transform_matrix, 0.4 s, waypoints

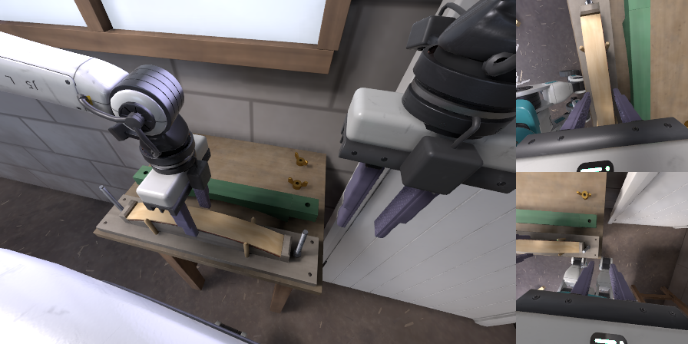R 319 -66 223, 0 0 -100, 0 -100 0, 37. L 311 211 95, 0 1 -100, 100 8 0, 55. Base. Head 18 48. Camera 145 25 473, 63 21 -74, 32 -95 0
right matrix: 1.000 0.001 0.000 0.319 0.001 -1.000 0.003 -0.066 0.000 -0.003 -1.000 0.223; gripper: 0.037
left matrix: -0.084 0.996 0.002 0.311 0.996 0.084 0.007 0.211 0.007 0.003 -1.000 0.095; gripper: 0.055
base: 0.000 0.000 0.000
head: 0.323 0.838

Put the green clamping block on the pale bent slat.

right matrix: 1.000 0.001 0.000 0.319 0.001 -1.000 0.003 -0.066 0.000 -0.003 -1.000 0.224
left matrix: -0.084 0.996 0.001 0.316 0.996 0.084 0.006 0.211 0.006 0.002 -1.000 0.104; gripper: 0.064
head: 0.322 0.836
